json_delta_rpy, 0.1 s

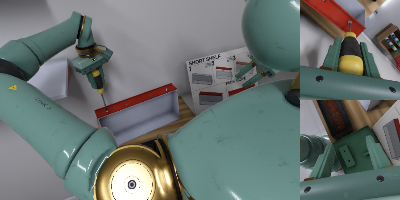R 395 -248 1140, 14 65 -75, 98 -20 1, 54. L 505 309 1190, 0 0 -100, -60 80 0, 29. Base. Camera -80 229 1568, 74 -15 -66, -25 -97 -7

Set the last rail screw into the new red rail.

{"left": {"position": {"x": 0.3, "y": -0.2, "z": 0.0}, "rotation": {"roll": 0.0, "pitch": 0.0, "yaw": 12.4}, "grip": 0.00}}
